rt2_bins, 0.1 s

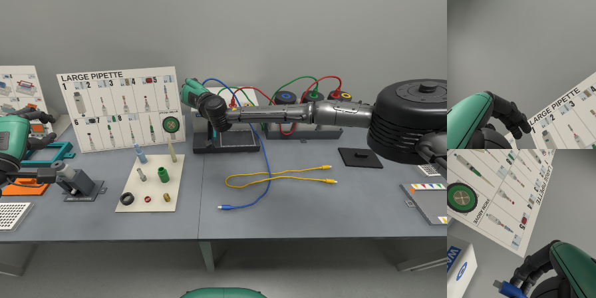R 665 76 245, 94 -20 -28, 24 97 9, 8, tips 15 34 124, 24 57 126, 6 55 125, -10 43 56, -22 41 51. L 474 453 255, 81 17 -57, -56 -11 -82, 23, tips 15 -28 124, 24 -65 125, 7 -66 125, -10 -41 66, -22 -40 59. Base. Head 0 43. Camera 109 0 566, 68 0 -73, 0 -100 0

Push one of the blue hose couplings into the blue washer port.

0 139 130 130 122 120 133 255 128 128 128 128 128 128 128 128 128 128 128 128 128 128 128 128 128 128 128 128 128 194 128 128 128 128 128 128 128 128 128 128 128 128 128 128 128 128 128 128 128 128
